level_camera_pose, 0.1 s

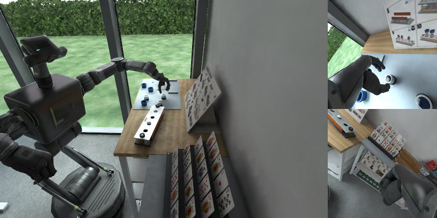R -401 487 351, 0 100 0, 100 0 0, 0, tips 21 44 80, 17 48 125, 6 43 74, -10 40 66, -22 39 59. L -15 574 1122, 0 100 0, -75 0 -66, 46, tips 15 -16 125, 24 -77 125, 7 -78 125, -10 -40 66, -21 -39 59. Base. Camera 654, -1 55 83, 100 3 0
R400622338500600500600500500000t500500500i500500500m500500500r500500500l500500500 L496644531500600500425500434046t500500500i500500500m500500500r500500500l500500500 B500500500

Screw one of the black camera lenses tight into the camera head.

L496645531500600500425500434047r500500499
